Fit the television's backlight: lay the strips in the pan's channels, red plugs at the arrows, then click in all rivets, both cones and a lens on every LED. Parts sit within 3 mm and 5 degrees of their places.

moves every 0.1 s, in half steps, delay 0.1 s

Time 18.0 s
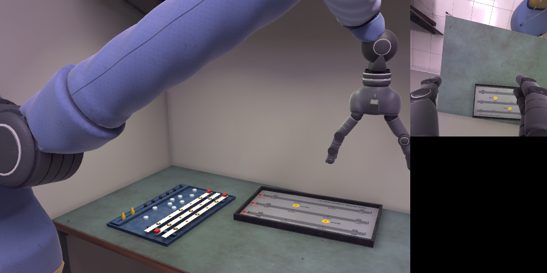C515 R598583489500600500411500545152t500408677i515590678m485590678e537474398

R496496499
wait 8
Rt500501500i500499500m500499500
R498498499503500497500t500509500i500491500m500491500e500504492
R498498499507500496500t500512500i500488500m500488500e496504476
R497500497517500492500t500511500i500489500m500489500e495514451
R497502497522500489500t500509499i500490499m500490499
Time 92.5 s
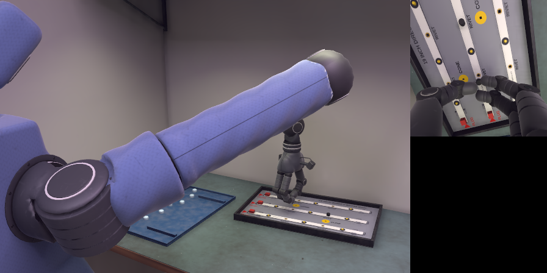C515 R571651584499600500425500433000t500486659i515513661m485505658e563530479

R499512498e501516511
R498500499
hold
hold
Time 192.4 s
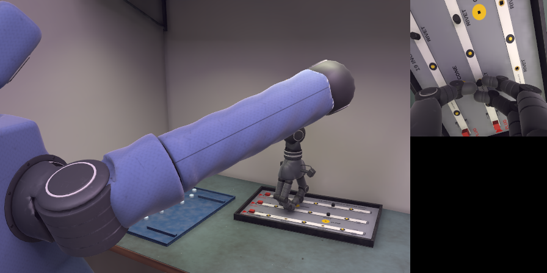C515 R572657585500600500422500438003t500484659i515516661m485503656e565536479

hold
Rt500501500m500504501
Ri500499500m500502501
hold
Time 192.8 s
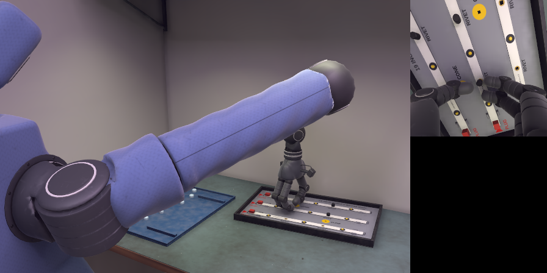C515 R572657585500600500422500438015t500480658i515519660m485517659e565536479

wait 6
R497488497
R497478497
R492478490
R488486482
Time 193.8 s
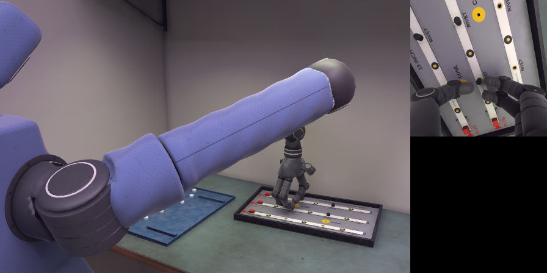C515 R572654584500600500422500438015t500480658i515518660m485518660e565535479

R489496480
R492504485
R494510492
R497514495
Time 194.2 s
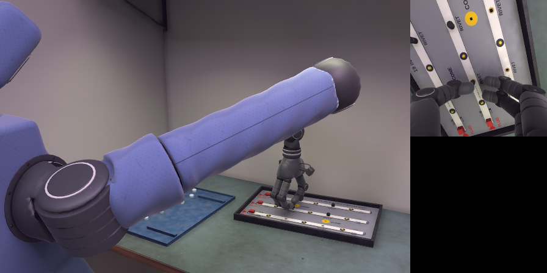C515 R570654581500600500422500438015t500480658i515518660m485518660e566534475

R499514498
R499518498e496508513
R499524498t500498503e496510513
R499526498t500498505e501520511
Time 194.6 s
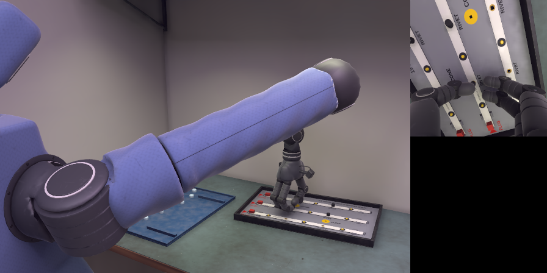C515 R570656581500600501422501438013t500482655i515518660m485518660e566535476

R499528498t500497505
R499528496t500495507
R497528495t500494508
Rt500492510
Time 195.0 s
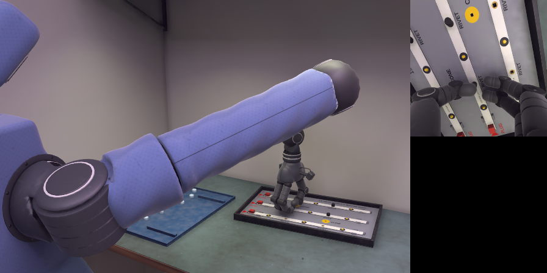C515 R571658581501600501422501438011t500485653i515518660m485518660e566536476

Rt500491511
Rt500490512
R495524495t500489513
R495512495t500487514
R495498495t500486514
R495476496t500485513
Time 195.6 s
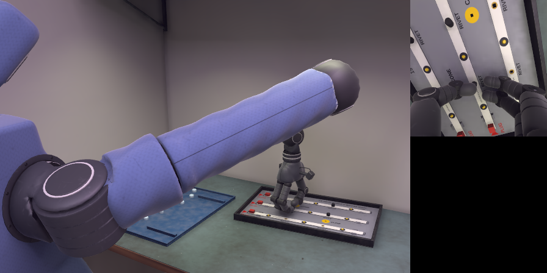C515 R570657581501600501422501438011t500485655i515518660m485518660e566536476

R492456500
R469450506t500491505
R440452513t500505495
R414464520t500509492e477480531
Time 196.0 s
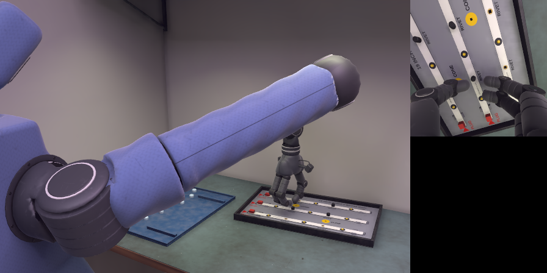C515 R568650582500600500422500438025t500470668i515518660m485518660e565532475

R397480528t500509492e472486542
R392490530498498499500t500505495
R393496528
R393498526
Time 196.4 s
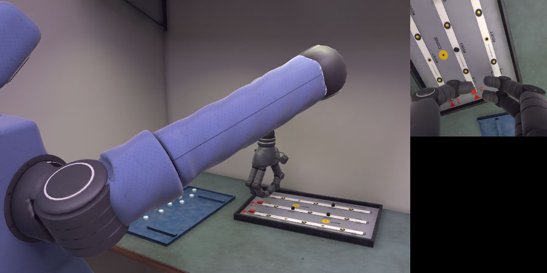C515 R547645588500600500422500437016t500479660i515518660m485518660e560528483

R393498526e470502548
R393496528e463496550
R392496530502498501500
R393498528
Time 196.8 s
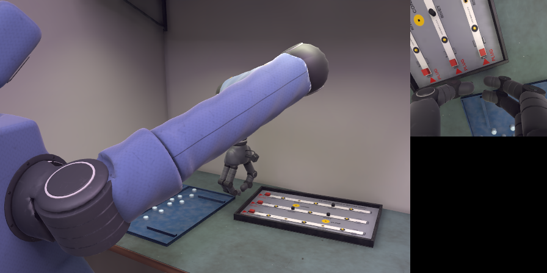C515 R524645594500600499422500437015t500480658i515518660m485518660e553527493

R393498528
R393498528e453504556
R393498528e447502558
R393496528500498500500
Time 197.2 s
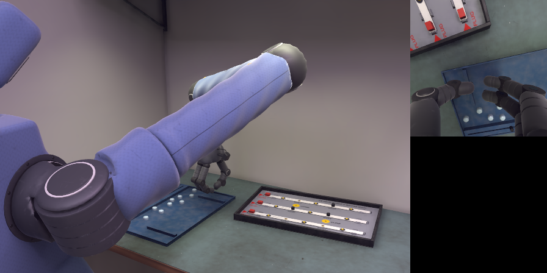C515 R500645601500600500423500436015t500480658i515518660m485518660e543527505

R393498528
R393498528
R393498528e429490553
R393502528e417476552
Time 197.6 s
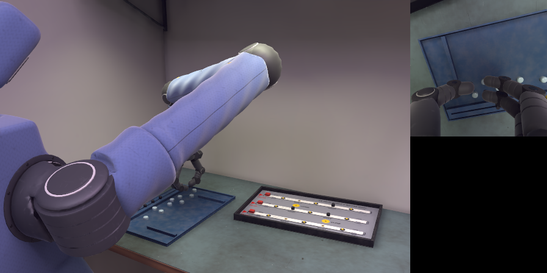C515 R477645608500600500423500436015t500480658i515518660m485518660e531528518

R397506528e424492550
R419518521e447516541
R444528514
R471528507
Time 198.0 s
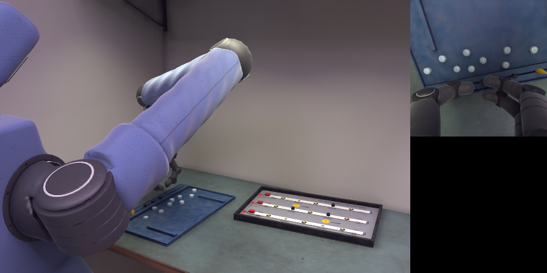C515 R456648614501600499423500436015t500480658i515518660m485518660e515525528

R489524501
R496514499
hold
hold
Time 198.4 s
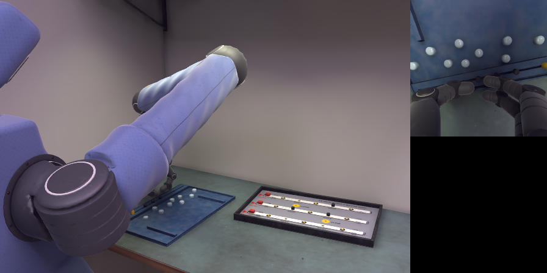C515 R452653615500600500423500436015t500480658i515518660m485518660e513529531

hold
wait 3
R500504500
R500510500
R501514498
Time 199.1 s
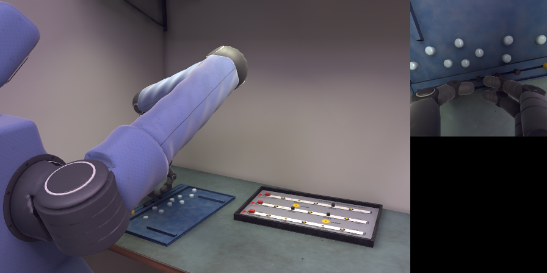C515 R452654615500600500423500436015t500480658i515518660m485518660e513529531

R499514498
R498508499
R496502499
hold
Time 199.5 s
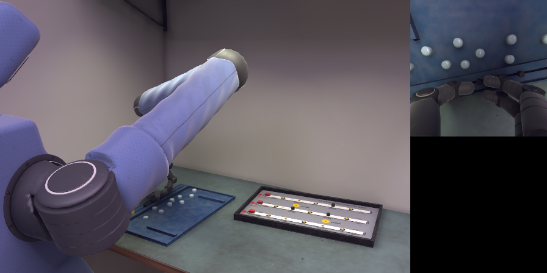C515 R453657615500600500423500436015t500480658i515518660m485518660e513531532

hold
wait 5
Rt500504500i500495500m500495500
hold
Rt500504500i500495500
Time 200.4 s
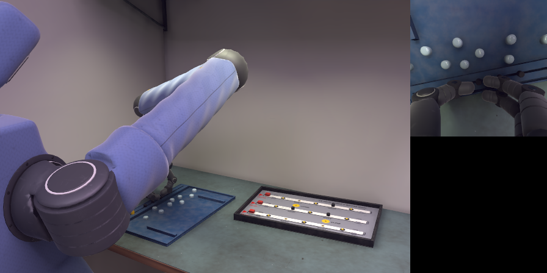C515 R452657615500600500423500436012t500482659i515516660m485516660e513531532

Rt500504500i500495500m500495500
Rt500504500i500495500m500495500
Rt500504500i500495500
Rt500500499i500499499m500501500
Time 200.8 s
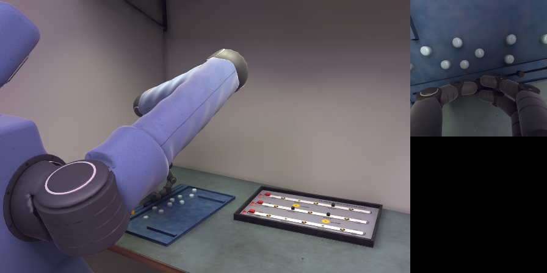C515 R452657615500600500423500436003t500485659i515512661m485510660e513531532

Rt500501498i500498498m500500499
Rt500502497i500497497m500500499
Ri500497498
Rt500503499m500498500
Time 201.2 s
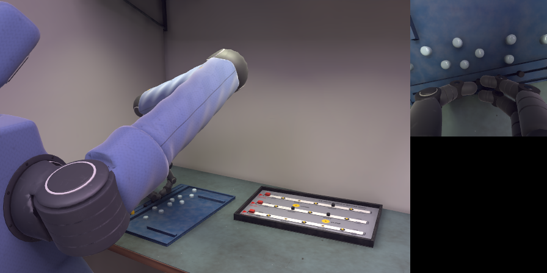C515 R452657615500600500423500436003t500485658i515512660m485510659e513531532

R498498499
R498496499m500499500
R498492499i500496499
R498490499
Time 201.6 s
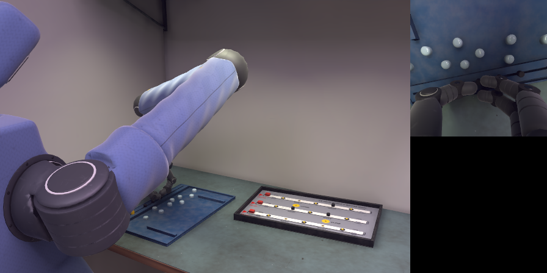C515 R452656615500600500423500436002t500486659i515512660m485508659e513531532

R499490498
R499492498
hold
hold
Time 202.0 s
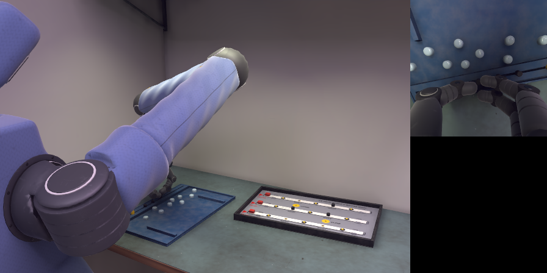C515 R453655615500600500423500436002t500486659i515512661m485508659e513530531

hold
R496492499t500505498i500494497m500498499
R498486499t500505497i500493496
R502476499m500497499
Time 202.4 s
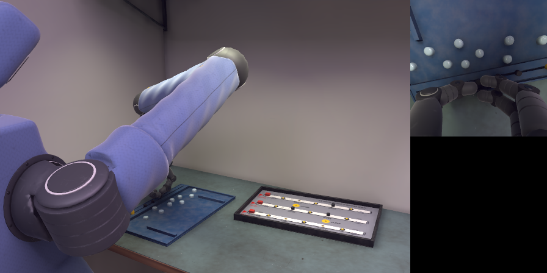C515 R453655615500600500423500436002t500486659i515512661m485508659e513530531

R511466499t500505497
R535460495i500492496
R564460493500502500500e531476471
R588470491500504500500e543482464
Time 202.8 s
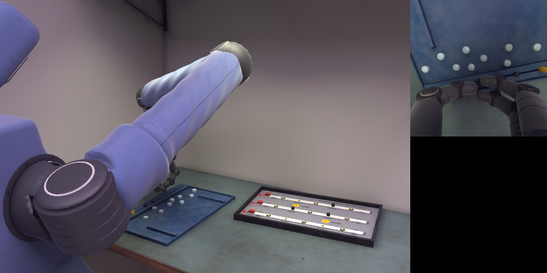C515 R456648615500600500423500436000t500486659i515513661m485506658e516526528

R598482490500506500500e549494464
R598492490498508499500e549504466
R600494490498510499500e547506465
R598496490500510500500e545506467
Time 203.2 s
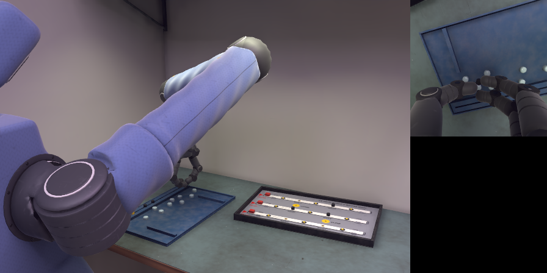C515 R478644613500600500421500439000t500486659i515513661m485505658e526523519

R601496488501512498500
R603496489501512498500
R600498490500510500500
R600498490500510500500e533508472
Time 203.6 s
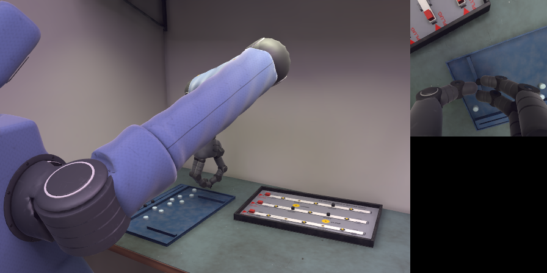C515 R500644610500600500416500446000t500486659i515513661m485505658e536524511

R600498490501510498500
R598494490501510498500
R601496488499510498500
R600498490501510498500
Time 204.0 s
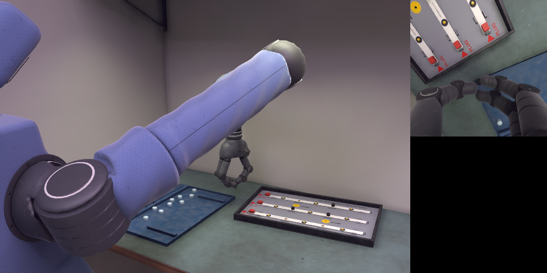C515 R526644608499600500411499454000t500486659i515513661m485505658e544525504

R600496490501512498500e519510483
R601496488501512498500e516510488
R600496490501510498500e515514490
R600498490501510498500e512518495
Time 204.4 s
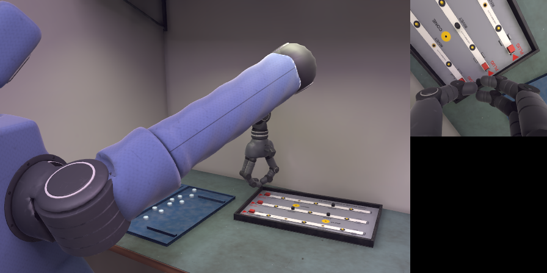C515 R549644605499600500408499461000t500486659i515513661m485505658e549527499

R598500490501508498500e508520500
R598506490501506498500e507524504
R592514490500506500500
R573526491
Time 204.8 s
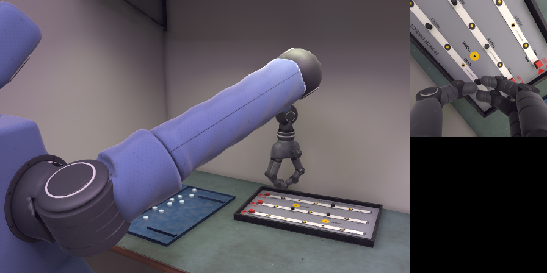C515 R572645603499600500406499467000t500486659i515513661m485505658e552530497

R547532494501502498500
R521530498
R504524499
R498510499
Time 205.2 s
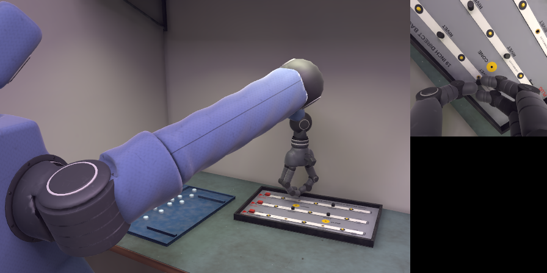C515 R581653602499600499405499468000t500486659i515513661m485505658e553536498

hold
hold
Rt500505498i500491495
hold
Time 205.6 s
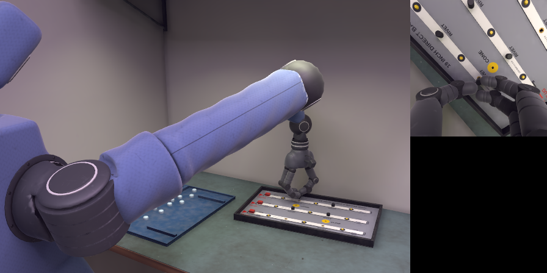C515 R581654602500600500405500468000t500486659i515513661m485505658e553537498

hold
hold
R497500497
R497504497
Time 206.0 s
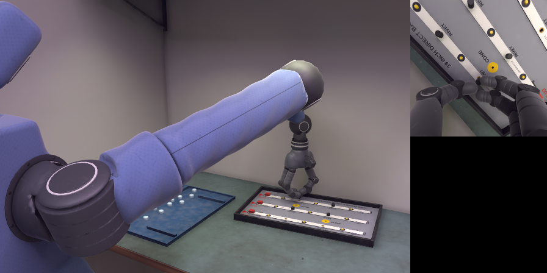C515 R581654602500600500405500468000t500486659i515512661m485505658e553537498

R497506497
R496504499
hold
hold
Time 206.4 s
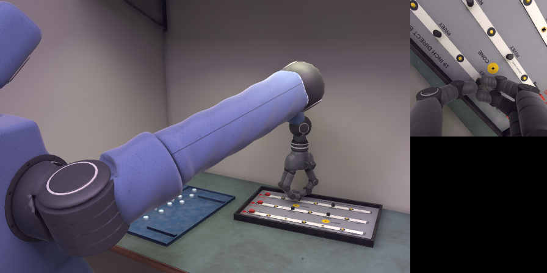C515 R581655602500600500405500468000t500486660i515512661m485505658e554538498

hold
R498500499t500511494i500487493m500495498
R502500501t500517489i500482489m500490494
Rt500521486i500479486m500488492
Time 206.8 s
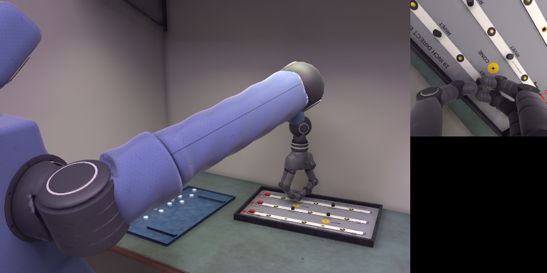C515 R581655602500600500405500468000t500486660i515513661m485503657e554538498

Rt500521486i500477486m500491494
Rm500492495
hold
hold
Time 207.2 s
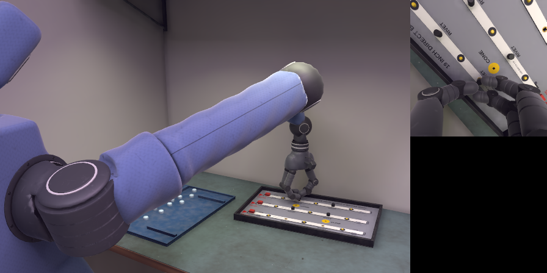C515 R582655602500600500405500468000t500488660i515514661m485500656e553538498

Rt500521486i500475485m500492495
hold
hold
R498504499
